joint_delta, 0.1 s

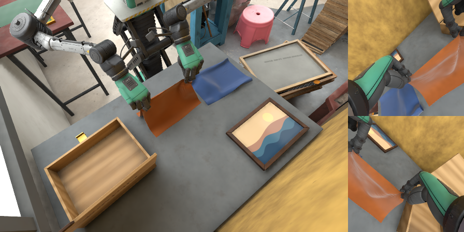R joints 30 67 -29 112 53 -59 26, 515 -306 961, 7 0 -100, 99 15 7, 0, tips 15 37 125, 25 49 125, 6 51 126, -10 43 56, -22 42 51. L joints 69 8 -76 89 27 -81 66, 518 -113 959, 8 -2 -100, -98 18 -8, 0, tips 14 -39 124, 24 -49 125, 6 -42 122, -10 -42 56, -22 -42 51. Torso joints 302. Base. Camera 894 -417 1537, -42 25 -87, 60 80 -6

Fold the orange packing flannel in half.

R548491512495528460483501t505542477i491480489m497479487r500500500l500500500 L535493524496524480480500t506462479i494520490m498513490r500498499l500500500 T499 B500500500
